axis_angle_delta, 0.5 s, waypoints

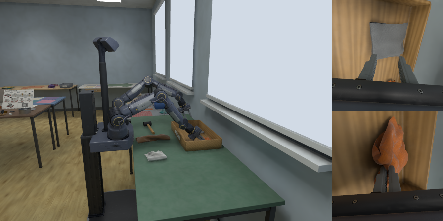R 736 -134 44, 76 1 -66, 66 0 76, 4. L 696 152 159, 43 0 -90, 90 0 43, 40. Base. Camera 144 -1588 688, 19 95 -25, 98 -19 0

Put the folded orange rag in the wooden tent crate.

right position: -0.9 0.0 -0.9; rotation: -0.31 0.93 0.21 0.3; gripper: 0.3
left position: 0.1 0.2 1.0; rotation: 0.00 1.00 0.01 2.6
base: 0.0 0.0 0.0
